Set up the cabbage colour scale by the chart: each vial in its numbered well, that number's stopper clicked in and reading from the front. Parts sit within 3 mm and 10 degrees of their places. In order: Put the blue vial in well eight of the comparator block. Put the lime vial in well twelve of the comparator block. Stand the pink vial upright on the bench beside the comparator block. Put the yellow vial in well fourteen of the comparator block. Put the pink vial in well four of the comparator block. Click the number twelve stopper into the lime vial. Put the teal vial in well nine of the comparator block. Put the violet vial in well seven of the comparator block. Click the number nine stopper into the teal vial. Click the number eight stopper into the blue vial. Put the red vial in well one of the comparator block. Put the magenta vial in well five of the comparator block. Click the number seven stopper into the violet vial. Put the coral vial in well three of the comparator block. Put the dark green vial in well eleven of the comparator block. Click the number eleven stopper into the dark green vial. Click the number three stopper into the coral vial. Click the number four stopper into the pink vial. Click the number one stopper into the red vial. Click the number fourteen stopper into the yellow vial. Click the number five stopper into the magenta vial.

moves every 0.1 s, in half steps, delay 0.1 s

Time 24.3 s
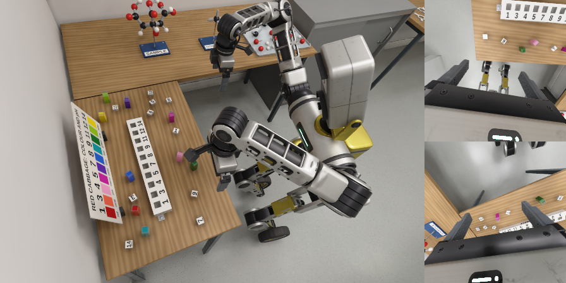C558 R526670429500600500522500402110e577627478 L521660327500600500478500598110e585620299

hold
B501500496
B503500485
B506500469
L498500502 B509500454
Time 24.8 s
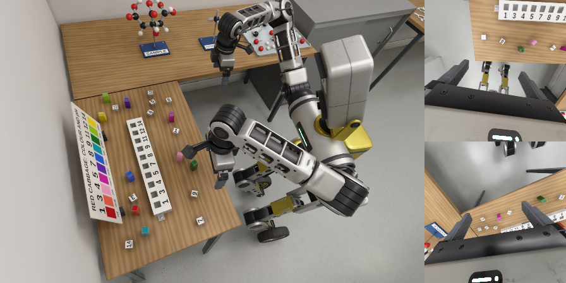C558 R528670435500600500516500401110e581627480 L516660333500600500484500599110e581620300

R500500502 B512499442
R500500502 L498500502 B513499434
B514499428
R500500502 L500500502 B515499427
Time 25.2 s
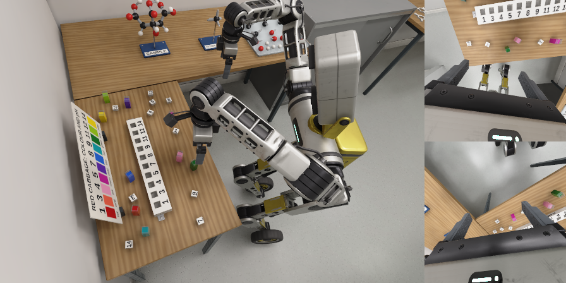C558 R535670451500600500499500400110e596627487 L506660353500600500501500600110e562620311

B514499429
B513499435
R502500500 B511500444
B509500456
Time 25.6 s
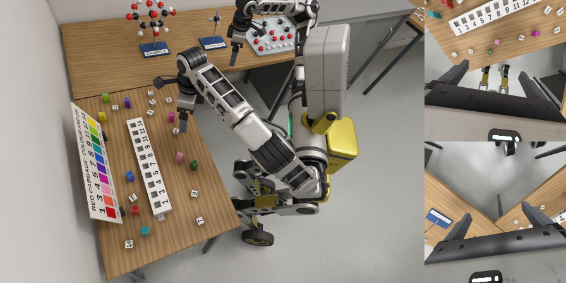C558 R545670468500600500479500402110e612627492 L498660378500600500520500598110e545620325

R500500498 B506500471
L502500498 B503500486
R498500498 L501500496 B508500497
B521500501
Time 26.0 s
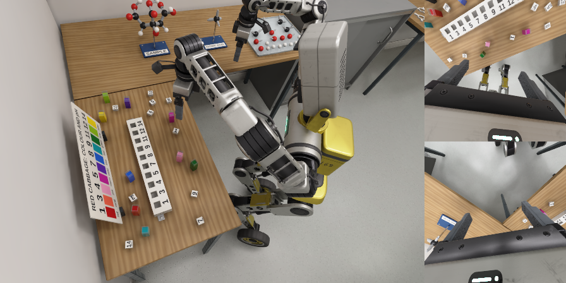C558 R548670472500600500474500403110e616627492 L496660384500600500526500597110e539620329

B536500502
B543500501
B539500500
R502498498 B526500500
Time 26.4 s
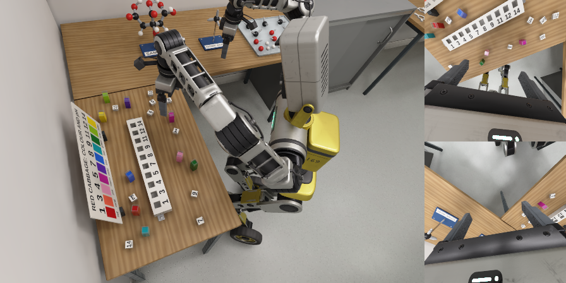C558 R530670476500600500474500403110e600627496 L478660388500600500525500597110e524620333

hold
B501500500
hold
B501500500
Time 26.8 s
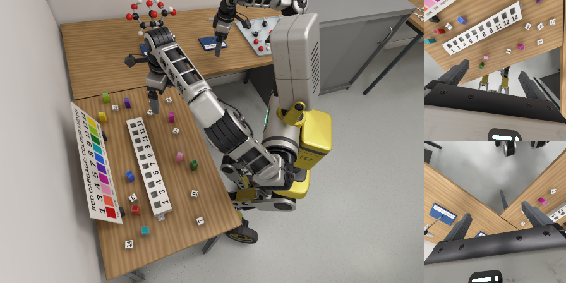C558 R529670476500600500474500403110e597627497 L478660389500600500525500597110e522620334

B504500500
B505500500
B506500500
B506500500
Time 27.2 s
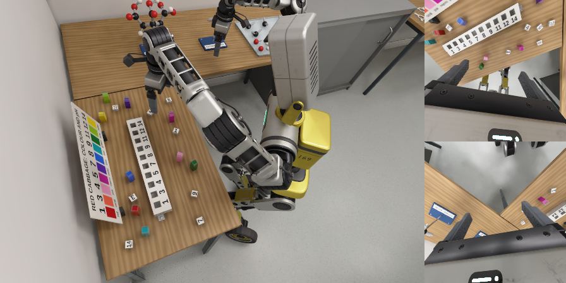C558 R527670477500600500474500403110e595627497 L476660389500600500525500597110e520620334

B507500500
B508500500
B509500500
B509500500
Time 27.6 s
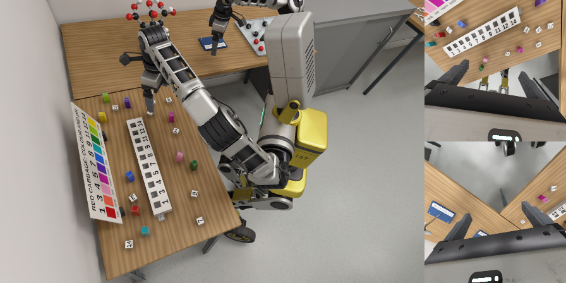C558 R524670478500600500474500403110e592627498 L472660390500600500525500597110e517620335

B509500500
B510500500
B511500500
B511500500
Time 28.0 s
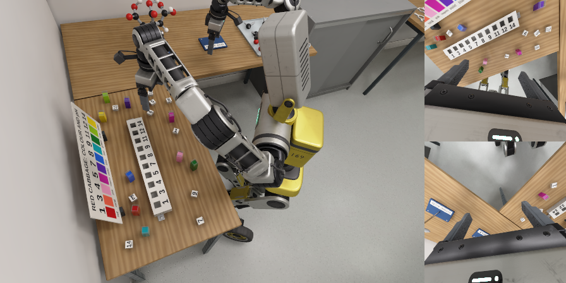C558 R520670479500600500474500403110e588627499 L468660391500600500525500597110e513620336

B511500500
B511500500
B511500500
B511500500
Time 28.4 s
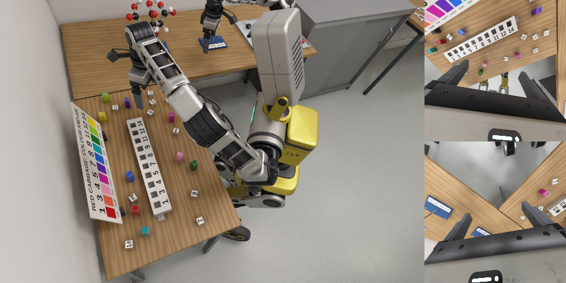C558 R516670480500600500474500403110e584627500 L464660392500600500525500597110e508620337

B511500500
B510500500
B510500500
B510500500
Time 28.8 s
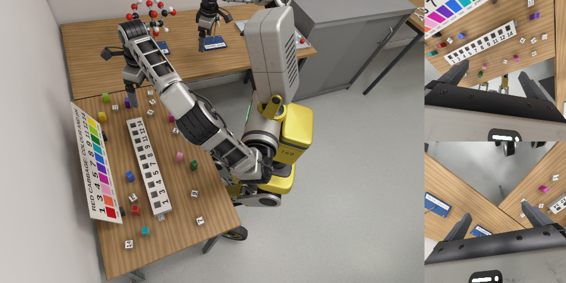C558 R511670481500600500474500403110e579627501 L459660393500600500525500597110e504620338

B510500500
B509500500
B508500500
B508500500
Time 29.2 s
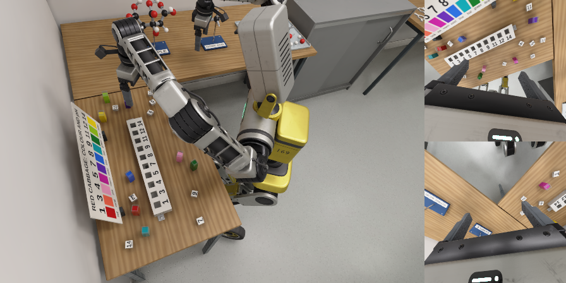C558 R508670482500600500474500403110e576627502 L456660394500600500525500597110e500620339

B507500501
B506500501
B505500500
B505500499
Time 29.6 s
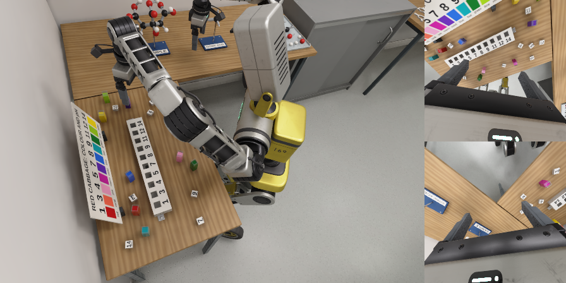C558 R505670483500600500474500403110e573627503 L453660395500600500525500597110e497620340

B504500500
B503500500
hold
hold
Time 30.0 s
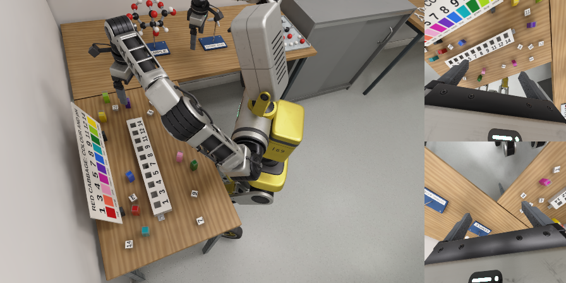C558 R504670483500600500474500403110e572627503 L452660395500600500525500597110e496620340

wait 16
B500500502
B500500513
B500500531
R498500498 L499500496 B500500548
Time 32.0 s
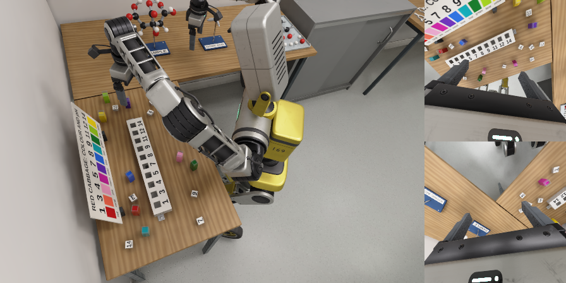C558 R498670479500600500480500402110e567627503 L452660388500600500520500598110e498620337

B500500559
B500500561
R500500498 B500500555
B500500542
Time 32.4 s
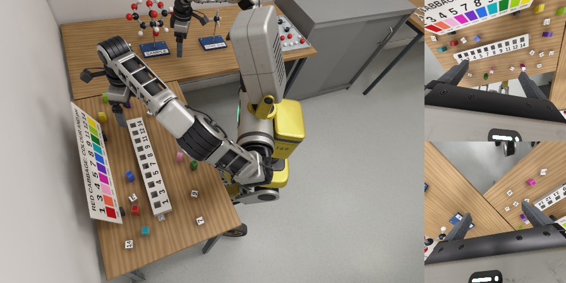C558 R484670465500600500497500400110e547627500 L454660367500600500503500600110e508620325

B500500524
R503500504 L500500502 B500500509
L499500504 B500500502
B501500502
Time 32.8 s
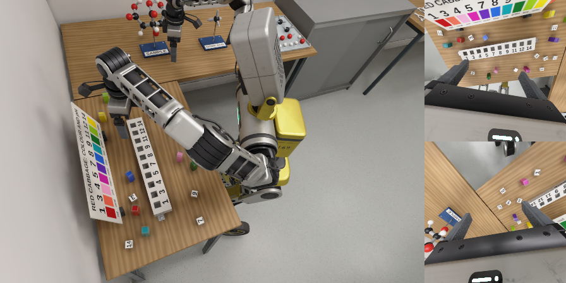C558 R482670462500600500500500400110e543627499 L455660364500600500500500600110e511620322

L500500500
B500500502
B500500503
B500500504
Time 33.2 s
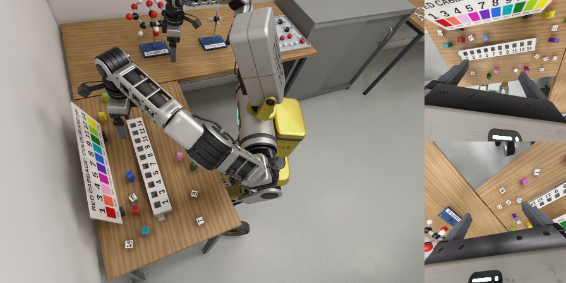C558 R481670462500600500501500400110e542627499 L455660363500600500499500600110e512620322

B501500506
B501500507
B502500509
B502500510
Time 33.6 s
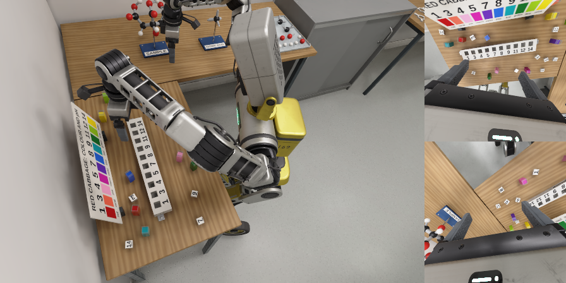C558 R480670460500600500503500400110e539627498 L455660361500600500497500600110e512620321

B502500511
B501500512
B502500514
B502500515
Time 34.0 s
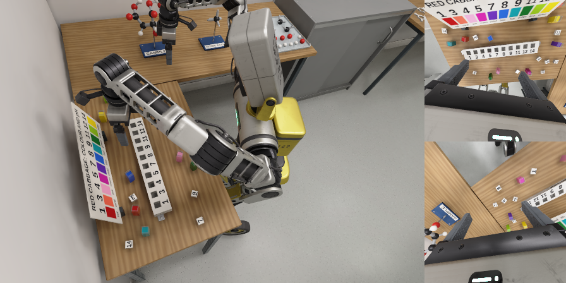C558 R476670456500600500506500400110e534627497 L455660357500600500494500600110e514620318

B502500516
B502500516
B503500517
B503500517
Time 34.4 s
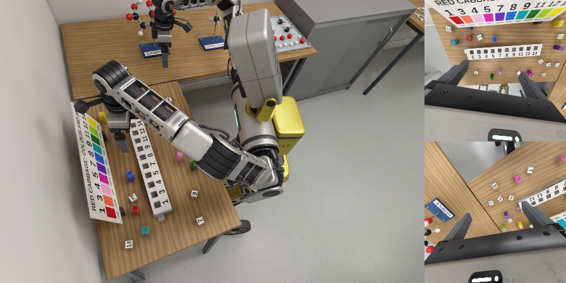C558 R472670452500600500511500401110e528627495 L456660351500600500489500599110e517620316

B503500518
B503500518
B503500518
B502500518
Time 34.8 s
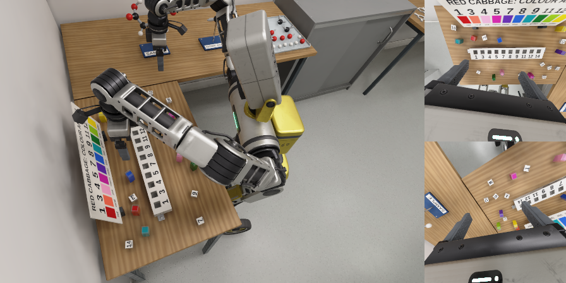C558 R467670445500600500517500401110e521627493 L457660344500600500483500599110e519620313

B502500518
B503500518
B503500517
B502500516
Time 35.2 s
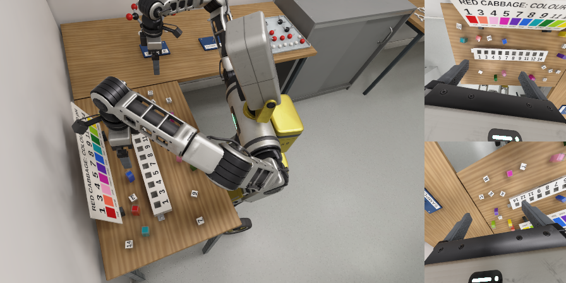C558 R463670440500600500522500402110e515627490 L458660338500600500478500597110e522620310

B502500515
B502500515
B502500514
B502500513
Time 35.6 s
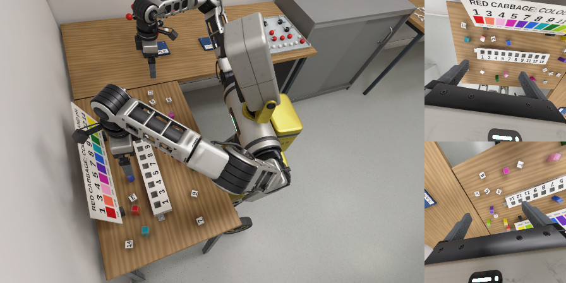C558 R461670436500600500526500403110e510627487 L459660334500600500474500597110e525620308

B502500512
B502500510
B501500509
B501500508
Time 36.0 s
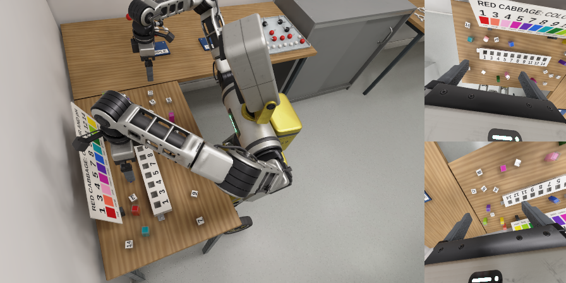C558 R459670432500600500529500404110e506627485 L461660330500600500471500596110e527620306

B501500506
B501500504
B501500503
hold
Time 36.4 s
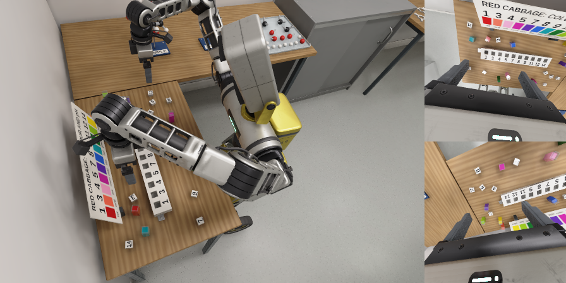C558 R458670430500600500530500405110e504627484 L461660328500600500469500595110e528620306

hold
hold
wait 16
B500500507
B500500520
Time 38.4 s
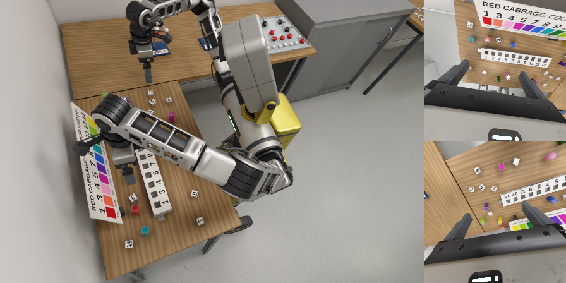C558 R457670430500600500531500405110e503627484 L461660328500600500469500595110e528620305

R500500498 B500500532
B500500531
B500500518
R500500502
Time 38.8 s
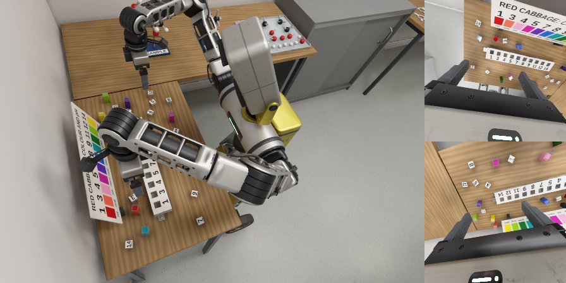C558 R454670421500600500538500408110e496627478 L467660320500600500462500592110e535620303

hold
hold
hold
hold
L496506503
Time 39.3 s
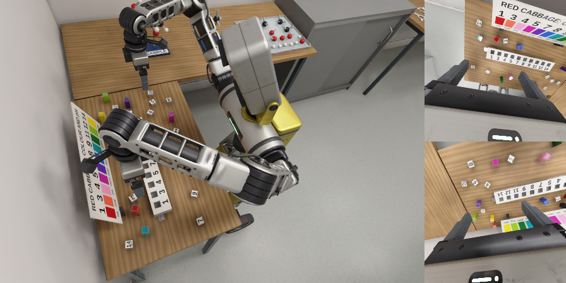C558 R454670421500600500538500407110e496627479 L466660320500600500462500592110e535620303

L487522508498496498500
L475544517495490497500e468526502
L462566527493484497500e451542501
L454588539494480499500e442554505
